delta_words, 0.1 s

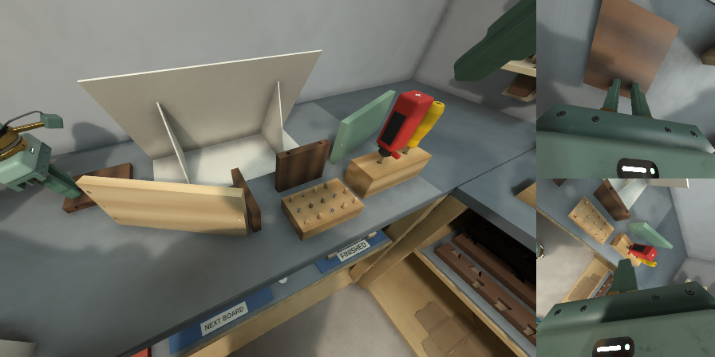R 175 47 180, 6 82 57, 8 -57 82, 0. L -448 331 289, 15 98 11, 56 1 -83, 20. Base. Head 5 46. Camera 372, 0 72 70, 100 0 0

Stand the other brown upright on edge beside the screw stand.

R right 0 L right 9 up 20 away 6 tipnear 1 cw 1 tipleft 1 open 40 B500500500
